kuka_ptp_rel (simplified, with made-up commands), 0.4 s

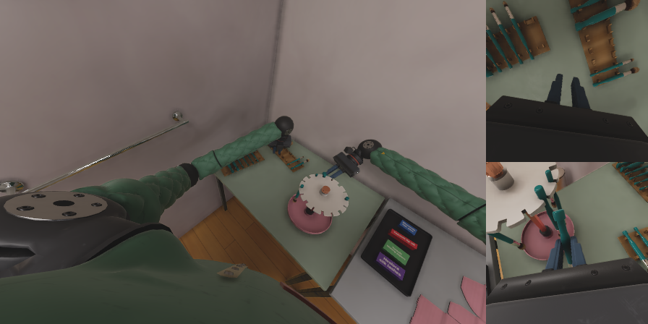R joints 57 45 -75 88 -61 84 82, 707 -178 914, -53 58 -62, 73 68 1, 16. L joints 39 22 -45 97 34 -103 62, 799 95 892, 16 5 -99, 30 -95 0, 19. Torso joints 811. Base. Camera 137 27 1565, 59 25 -77, 38 -92 -1

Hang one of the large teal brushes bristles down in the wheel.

R: PTP_REL {A1 -14.18, A2 15.84, A3 8.23, A4 11.03, A5 16.45, A6 -18.56, A7 0.41}
R: GRIP(11.5)
L: PTP_REL {A1 1.45, A2 -6.68, A3 7.70, A4 -13.45, A5 -2.89, A6 -1.76, A7 18.35}
